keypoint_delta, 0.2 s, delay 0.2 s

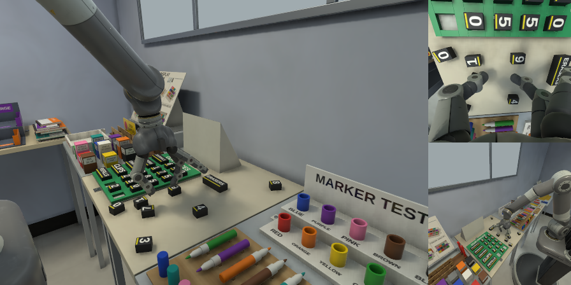R -159 338 658, 6 100 5, 83 -8 54, 47, tips 0 -36 176, 30 124 158, 0 34 178, -30 124 158. Base. Camera 1253, -1 32 95, 100 3 0

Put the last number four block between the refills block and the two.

R587500451494500498505500498t500500500i500501499m500501500r500501499 B500500500
